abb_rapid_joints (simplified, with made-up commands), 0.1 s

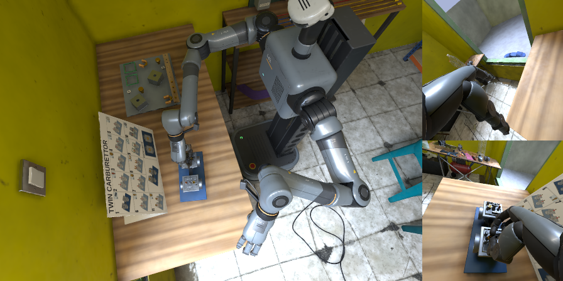R joints 80 25 -72 83 91 -56 18, 547 164 99, -32 6 -95, 52 85 -12, 0, tips 17 35 108, 25 55 109, 6 43 69, -13 41 61. L joints -15 71 34 130 51 -103 65, 423 509 238, 1 0 -100, -64 -77 0, 96, tips 17 13 122, 29 -106 123, 6 -107 125, -18 -107 121. Torso joints 605. Base. Camera 523 502 1064, -8 -38 -92, -96 29 -3
T_ROB_R: MoveAbsJ [79.8,25.3,-71.5,83.1,90.7,-55.6,18.1], v10, fine, tool0;
T_ROB_R: g_MoveTo 0.0;
T_ROB_R: Set_thumb [16.9,34.9,107.6];
T_ROB_R: Set_index [24.7,55.1,109.1];
T_ROB_R: Set_middle [5.6,43.4,69.3];
T_ROB_R: Set_ring [-13.2,40.6,61.5];
T_ROB_L: MoveAbsJ [-14.8,71.1,34.4,129.8,50.9,-103.3,64.6], v10, fine, tool0;
T_ROB_L: g_MoveTo 96.0;
T_ROB_L: Set_thumb [16.9,12.6,122.0];
T_ROB_L: Set_index [29.1,-106.0,123.5];
T_ROB_L: Set_middle [5.6,-106.9,124.6];
T_ROB_L: Set_ring [-18.0,-107.0,121.0];
Set_torso [604.9];
Set_base [0.0,0.0,0.0];

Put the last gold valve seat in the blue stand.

T_ROB_R: MoveAbsJ [79.5,25.2,-71.8,83.2,90.3,-55.3,18.1], v30, fine, tool0;
T_ROB_R: Set_thumb [17.3,37.8,106.3];
T_ROB_R: Set_index [24.6,52.0,107.6];
T_ROB_R: Set_middle [5.6,43.4,69.9];
T_ROB_R: Set_ring [-13.2,40.6,61.4];
